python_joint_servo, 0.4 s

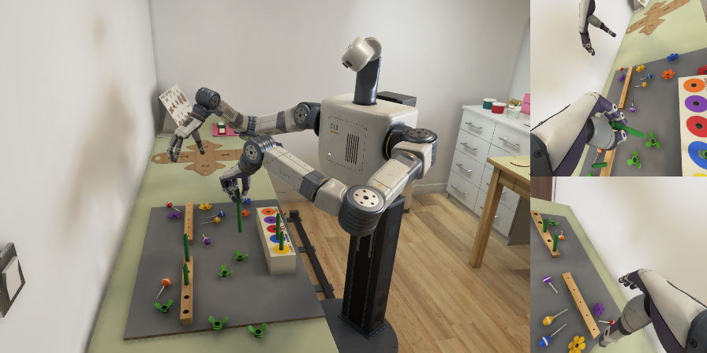R joints 11 67 18 116 67 -90 17, 470 -450 280, 0 0 -100, 100 0 0, 96, tips 15 -12 123, 21 106 124, 4 106 125, -13 107 122, -28 104 102. L joints 77 13 -71 96 79 -70 -2, 478 -118 239, 0 0 -100, -16 99 0, 5, tips 16 -34 125, 24 -54 125, 6 -55 126, -10 -42 57, -22 -41 52. Torso joints 714. Base. Camera 1101 789 806, -57 -71 -41, -78 62 1
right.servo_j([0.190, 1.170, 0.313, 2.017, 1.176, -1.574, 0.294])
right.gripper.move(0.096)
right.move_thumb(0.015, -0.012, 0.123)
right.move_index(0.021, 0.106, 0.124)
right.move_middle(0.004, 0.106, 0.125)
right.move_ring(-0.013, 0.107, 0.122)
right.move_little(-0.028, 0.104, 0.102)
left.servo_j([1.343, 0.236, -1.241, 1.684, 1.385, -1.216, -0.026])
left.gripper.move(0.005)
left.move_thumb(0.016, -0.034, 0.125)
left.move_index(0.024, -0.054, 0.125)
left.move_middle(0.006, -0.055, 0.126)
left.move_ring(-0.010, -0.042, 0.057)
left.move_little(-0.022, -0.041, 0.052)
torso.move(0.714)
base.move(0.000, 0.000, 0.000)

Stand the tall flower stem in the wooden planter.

left.servo_j([1.297, 0.262, -1.235, 1.904, 1.477, -1.257, -0.120])
left.gripper.move(0.000)
left.move_thumb(0.016, -0.042, 0.122)
left.move_index(0.023, -0.050, 0.124)
left.move_middle(0.006, -0.050, 0.124)
left.move_ring(-0.011, -0.042, 0.057)
